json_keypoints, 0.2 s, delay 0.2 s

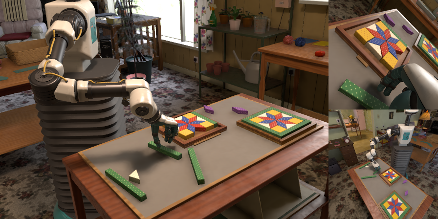R 401 -428 59, 0 0 -100, 64 77 0, 32, tips 15 23 124, 24 71 125, 6 70 125, -10 40 66, -21 39 60. Base. Camera 486 -1479 656, -7 91 -41, 100 5 -5
{"arm": {"points": [401.5, -428.6, 178.6, 384.6, -448.6, 58.6, 418.3, -408.4, 58.6], "thumb": [15.1, 23.1, 124.1], "index": [23.7, 70.6, 125.3], "middle": [6.3, 70.4, 125.1], "ring": [-9.7, 40.1, 66.1], "little": [-21.5, 39.4, 59.7]}, "base": [0.0, 0.0, 0.000]}

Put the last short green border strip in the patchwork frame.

{"arm": {"points": [403.0, -428.4, 157.9, 386.1, -448.4, 37.9, 419.8, -408.2, 37.9], "thumb": [15.2, 23.0, 124.1], "index": [23.7, 70.7, 126.0], "middle": [6.2, 70.4, 125.1], "ring": [-9.7, 40.1, 66.2], "little": [-21.3, 39.4, 59.8]}, "base": [-0.1, -0.1, 0.000]}
